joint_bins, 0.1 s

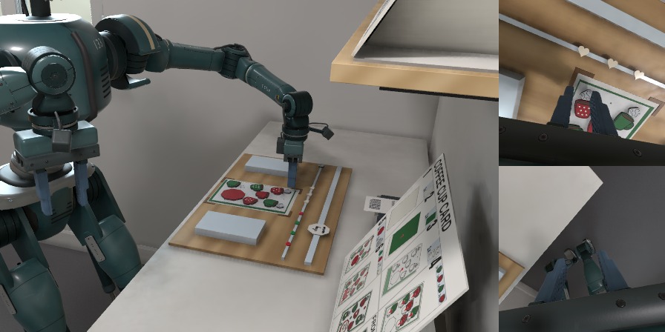R joints 79 61 -62 126 -83 108 -95, 350 -241 219, -1 0 -100, -34 -94 1, 45. L joints 65 68 -77 96 -100 81 -129, 444 392 43, 0 0 -100, 41 -91 0, 25. Torso joints 380. Base. Camera 952 -687 588, -47 79 -39, 85 52 3

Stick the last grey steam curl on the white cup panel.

128 128 128 128 128 128 128 104 128 132 130 120 131 128 114 76 128 128 128 128
